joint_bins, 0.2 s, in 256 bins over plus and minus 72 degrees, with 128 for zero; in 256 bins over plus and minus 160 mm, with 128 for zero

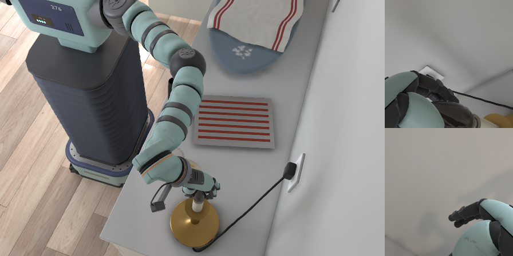R joints -39 116 69 144 -150 33 -2, 370 -115 461, 29 96 -3, 94 -29 -19, 81, tips 13 -10 103, 18 89 104, 3 90 105. L joints 86 79 -70 61 118 -143 159, 488 589 297, 0 0 -100, 34 -94 0, 29, tips 14 -18 104, 21 -59 105, 6 -60 105. Torso joints 302. Camera 766 620 1145, -46 -10 -88, -29 96 4

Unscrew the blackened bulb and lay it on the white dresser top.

128 128 128 128 128 128 128 255 128 128 128 128 128 128 128 128 128 125 131 132 133 123 133 120 107 128 132 128 128 124 128 128 124 128 128
